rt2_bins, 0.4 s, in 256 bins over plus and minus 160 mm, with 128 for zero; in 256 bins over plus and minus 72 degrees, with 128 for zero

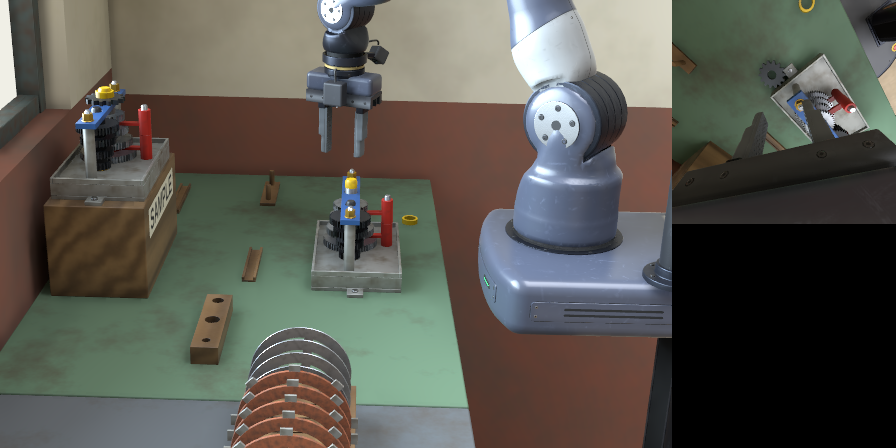R 379 -228 160, 0 -1 -100, -92 39 0, 46. Camera 368 1437 669, 1 -93 -36, -100 -2 2

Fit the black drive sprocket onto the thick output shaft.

0 131 120 130 128 128 134 110
